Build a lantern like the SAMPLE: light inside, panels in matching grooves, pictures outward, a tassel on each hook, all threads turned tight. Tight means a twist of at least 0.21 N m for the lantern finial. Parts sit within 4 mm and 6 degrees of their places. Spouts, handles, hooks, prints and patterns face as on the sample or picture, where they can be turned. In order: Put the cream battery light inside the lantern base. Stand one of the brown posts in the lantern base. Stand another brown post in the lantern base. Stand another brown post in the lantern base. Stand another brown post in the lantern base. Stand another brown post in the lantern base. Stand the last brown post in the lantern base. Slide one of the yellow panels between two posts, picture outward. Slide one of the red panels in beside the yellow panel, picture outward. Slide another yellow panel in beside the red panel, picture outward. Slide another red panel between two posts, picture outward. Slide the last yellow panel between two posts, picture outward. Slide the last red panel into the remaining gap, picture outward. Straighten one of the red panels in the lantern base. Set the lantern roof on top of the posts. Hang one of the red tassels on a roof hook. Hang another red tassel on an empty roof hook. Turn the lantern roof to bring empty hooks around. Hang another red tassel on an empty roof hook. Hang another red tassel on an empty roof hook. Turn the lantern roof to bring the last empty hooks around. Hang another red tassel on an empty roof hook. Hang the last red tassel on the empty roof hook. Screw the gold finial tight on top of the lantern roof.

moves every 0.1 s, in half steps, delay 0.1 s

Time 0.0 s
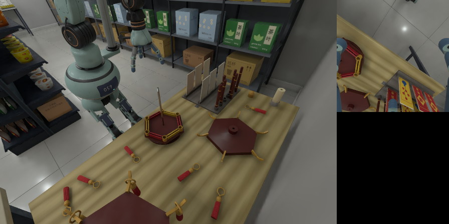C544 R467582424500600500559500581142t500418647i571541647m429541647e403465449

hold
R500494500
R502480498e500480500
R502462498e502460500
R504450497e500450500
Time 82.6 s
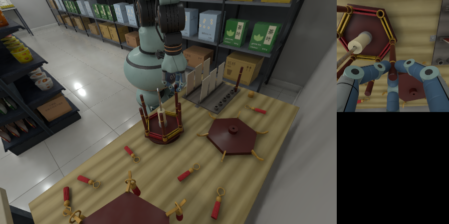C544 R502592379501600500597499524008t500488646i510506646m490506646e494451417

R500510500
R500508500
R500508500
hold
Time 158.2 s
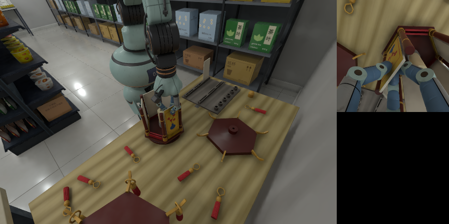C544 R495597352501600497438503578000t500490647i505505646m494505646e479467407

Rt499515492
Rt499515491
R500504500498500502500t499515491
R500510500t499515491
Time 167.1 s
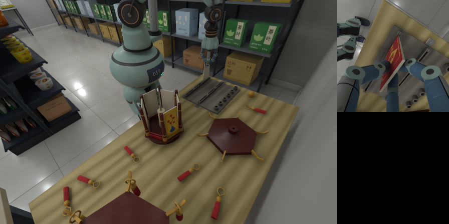C544 R551608462499600500574501432009t500489647i512506647m489506648e517466460

Ri494497499
Ri494496499
Rt500505498i497498498m505497498
Rt500511495i492495494m511493494
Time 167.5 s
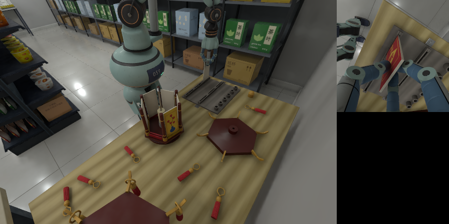C544 R551608462499600500574501432006t500488647i508505648m490506647e517466460

Rt500515493i487492490m516490490
Rt500515492i485490489m516490489
R500498500m514490490
R501480496
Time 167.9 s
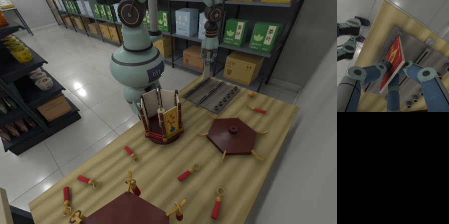C544 R551608462499600500574501432001t500490646i507505646m494505646e517466460

R504460489500496498500t500513493m513489490
R509458466500486498500
R513468439500476498500i487489491
R515480411497468496500t500514493i485490490m515490490
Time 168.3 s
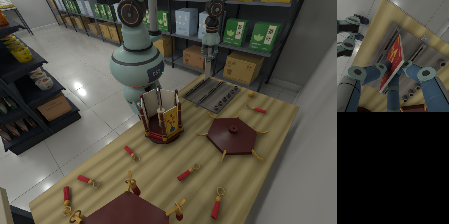C544 R553601457501600500578500438001t500490646i507505646m494505646e511462457

R515486393495462497500
R509486385493458497500
R501484385493456497500
R493482382492456497500
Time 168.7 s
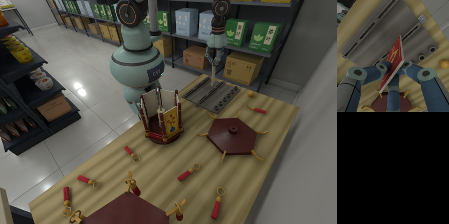C544 R555598434503600498593496463001t500491647i507505646m494505646e507461446

R486482381492458499500
R481482384492460499500
R473482385490460501500
R465480388490460501500
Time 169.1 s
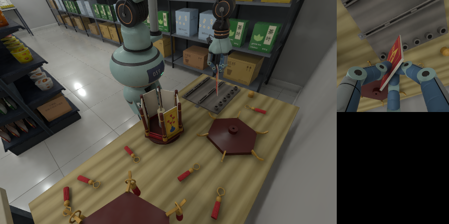C544 R552593408506600495600494494000t500490647i506505646m495505646e502461436

R460480391490460501500
R452478394488460504500
R446478395489460506500
R443478399491462505500
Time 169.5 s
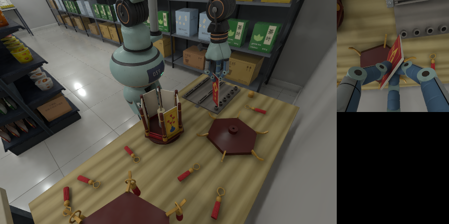C544 R542589384506599490597497525000t500490647i506505646m495505645e496461428

R437478402489464506500
R430476407489464508500
R426474410489464508500
R421474415489464510500
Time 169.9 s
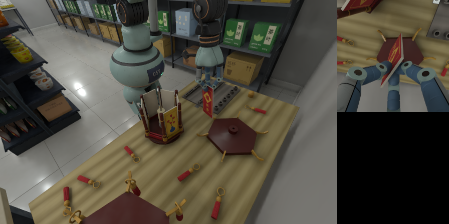C544 R527584362505599485586503550000t500490647i506505646m495505645e488460422

R417474419491464509500
R412474424492464511500
R409474429492464511500
R408482441494466511500
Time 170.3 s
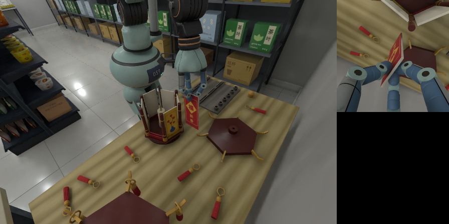C544 R509578345503598480569512571000t500490647i506505646m495505645e479460417

R409496457498470512500
R409524483506472513500
R410550507516476510500
R419564528521480507500
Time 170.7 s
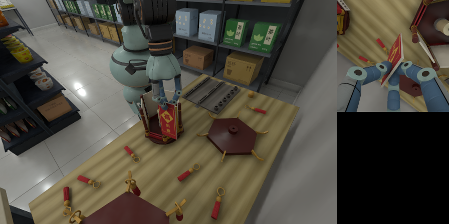C544 R488580338500598483550515585000t500490647i506505646m495505645e473462412

R431568538523482505500
R457560537517488504500
R480546527508494503500
R494526517
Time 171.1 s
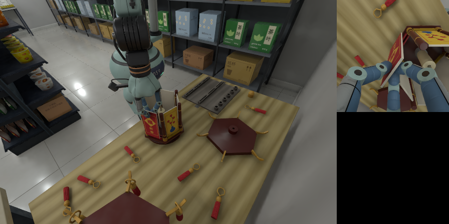C544 R476594345498600497540504592000t500490647i506505646m495505645e470466405

hold
hold
hold
R505500507495502495500
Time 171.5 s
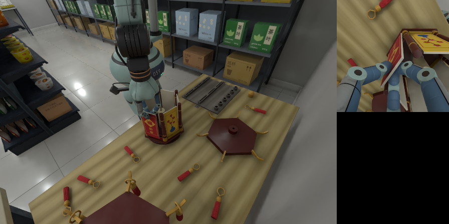C544 R475596347498600497539503592000t500490647i506505646m495505645e470467405

R508498515491502491500
R507496517493502493500
R506498515
R503500508
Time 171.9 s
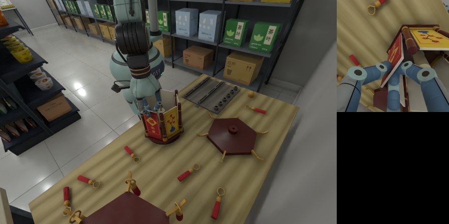C544 R477595350503600493541506591000t500490647i506505646m495505645e469464408

hold
hold
R500502502
R502504502
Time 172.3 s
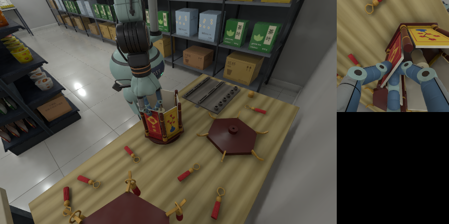C544 R477595350503600493541506591000t500490647i506505646m495505645e469464408

R502510502
R500514500
R500516500500498500500
R500516500500496500500
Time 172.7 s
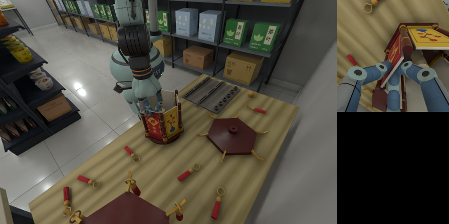C544 R477598351503600493540506591000t500490647i506505646m495505645e470465406

R500514500500494500500
R500508500500492500500
R500504500
hold
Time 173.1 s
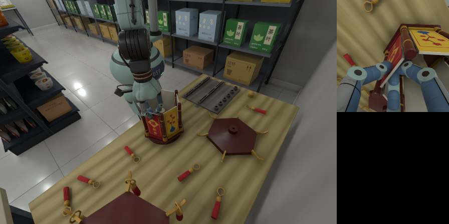C544 R477600351503600493536506593000t500490647i506505646m495505645e470466405

hold
Rt500507497i493495496m507495496
Rt500499500i499500500m501500500
Rt500498500i502501500m498501500
Rt500496500i504502500m496502500
Rt500495499i506503500m494503500
Rt500495499m494502500
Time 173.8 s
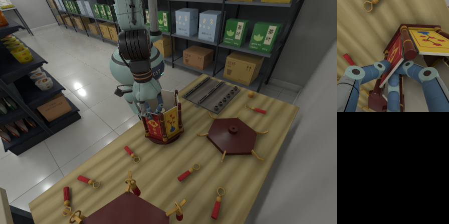C544 R477600351503600493536505593008t500486647i509507646m491507646e470467405

Rt500497500i505501501
Rt500499500m497501501
Rt500501500
Rt500501500
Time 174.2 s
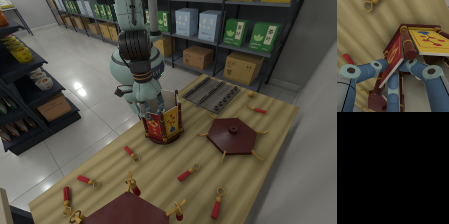C544 R477600351503600493536505593016t500483647i514508647m487508646e470467405

R500500502
R500500502500504500500
R500500502500506500500
hold
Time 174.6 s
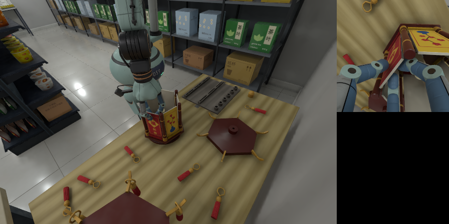C544 R477600351503600493538505592016t500484647i514508647m486508647e470467405

hold
Rt500494500i505503500m495502500
hold
Rm495502500
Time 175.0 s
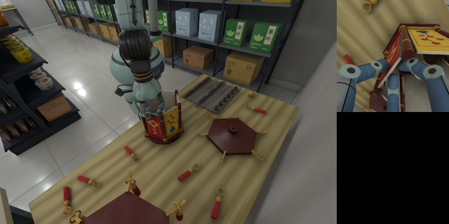C544 R477600351503600493538505592023t500480647i517509647m484510647e470466405

hold
hold
R500498502
R500494502
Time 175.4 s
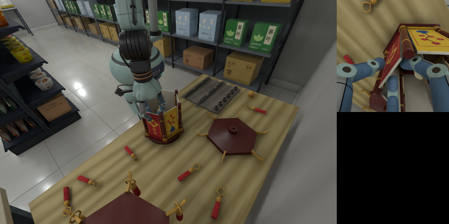C544 R477600351503600493538505592028t500478647i519511647m481511647e470466405

R500486502
R500476500
R502466500
R502460500
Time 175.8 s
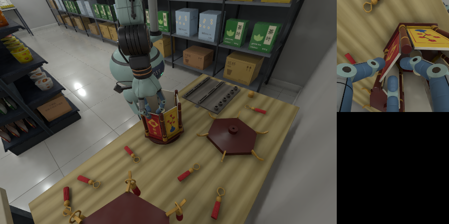C544 R477596351503600493538505592028t500478647i519511647m481511647e470465407

R500460500
R500466500
R500480500
hold
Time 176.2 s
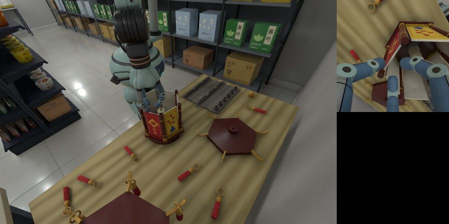C544 R478588351503600493538506592028t500478647i519511647m481511647e469460413

hold
hold
hold
R499494508500516500500t500503500i498499500m503499500
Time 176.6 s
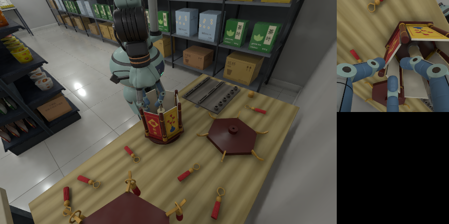C544 R478588351503600493538505592028t500478647i519511647m481511647e469460413

R498488516500534500500t500505498i494497497m506497497
R496482525502550502500t500503500i498499500m502499500
R494480529504562501500t500506498i492496497m508495497
R495484533504570499500t500498501i502501501m498501501
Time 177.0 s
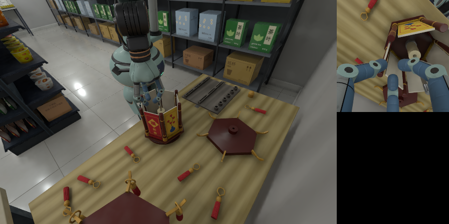C544 R477585356500600494568505573019t500482646i515509646m485509646e469457417

R493488535502574500500t500499501i502501501m498501501
R493494537502572500500
R493498537504574499500
R493504537504574497500
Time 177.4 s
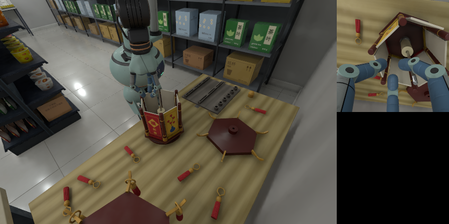C544 R475583364497600496596504526022t500481647i516509646m484509647e468454423

R493510537504574497500
R492512540502574498500
R492512540502574498500
R494512539502574498500
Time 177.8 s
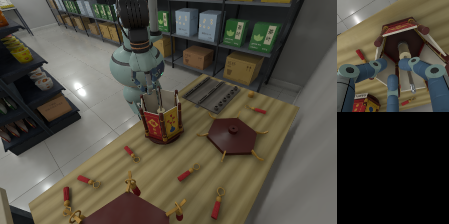C544 R474585373498600498596502471022t500481647i516509646m483509647e468453425

R494514539502572498500
R493514537502566498500
R493512531502560498500
R495512523502544498500
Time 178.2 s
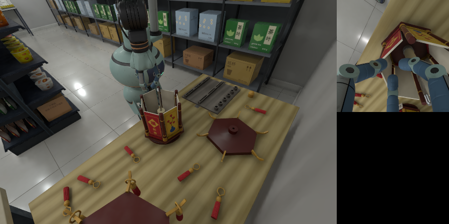C544 R472588381499600500569500428022t500481647i516509646m483509647e467452427

R498514512500526500500
R499510506500512500500
hold
hold
